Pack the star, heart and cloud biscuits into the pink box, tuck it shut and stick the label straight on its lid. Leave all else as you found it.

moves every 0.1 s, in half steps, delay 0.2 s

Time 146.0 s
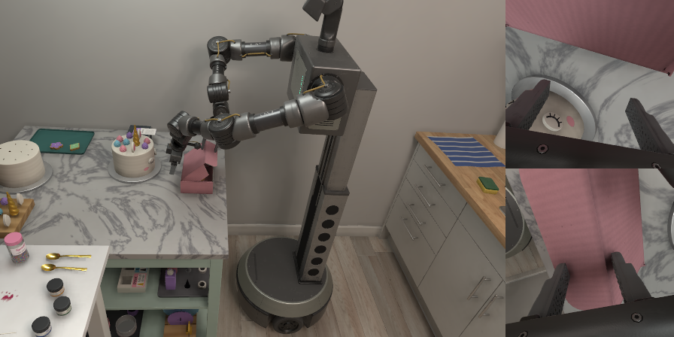C536 R472747618479598498403479493051e476648670 L434760600478594526502527404090e492676542

hold
hold
hold
L500502500
L499502502
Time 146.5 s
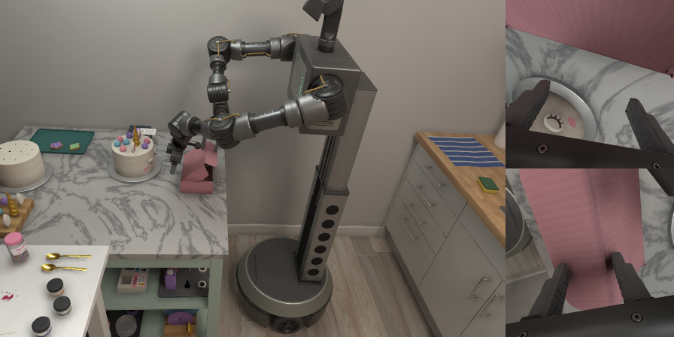C536 R472747617479598498403479493051e476648670 L434760601478594526502527404090e492676542

hold
hold
hold
L504524508
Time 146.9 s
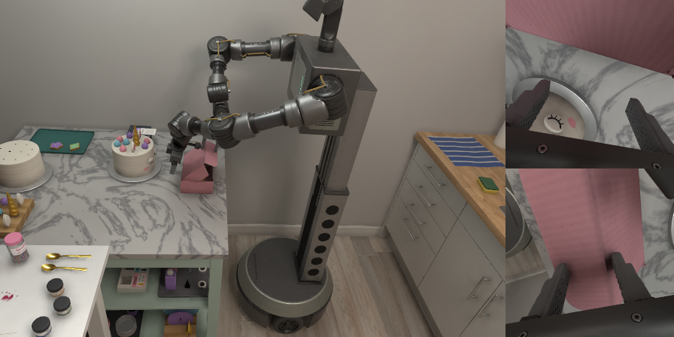C536 R472747617479598498403479493051e476648670 L434760601478594526502527404090e492676543

L508548519498502499500
L515562527
R497502500499500502500 L517558526500502500500
R494510501499500512500 L522542517
